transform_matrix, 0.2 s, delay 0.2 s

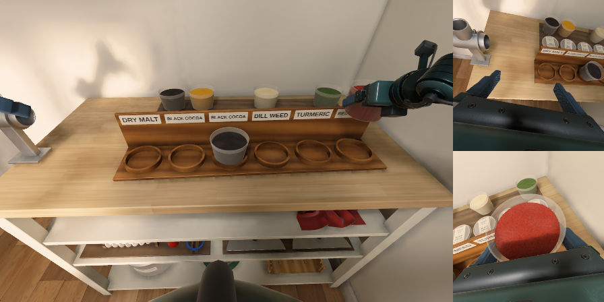R 573 -396 1003, 78 -13 -61, -16 -99 1, 101. L 419 381 1090, 70 -10 -71, -14 -99 0, 110. Base. Head -2 41. Camera 113 -3 1251, 75 -3 -66, -4 -100 0
right matrix: 0.605 -0.164 0.779 0.573 -0.095 -0.986 -0.134 -0.396 0.791 0.007 -0.612 1.003; gripper: 0.101
left matrix: 0.703 -0.141 0.697 0.419 -0.098 -0.990 -0.102 0.381 0.704 0.003 -0.710 1.090; gripper: 0.110
base: 0.000 0.000 0.000
head: -0.036 0.719

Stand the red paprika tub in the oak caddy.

right matrix: 0.607 -0.138 0.782 0.548 -0.079 -0.990 -0.114 -0.424 0.791 0.007 -0.612 0.936; gripper: 0.090
left matrix: 0.703 -0.141 0.697 0.418 -0.098 -0.990 -0.101 0.381 0.704 0.002 -0.710 1.090
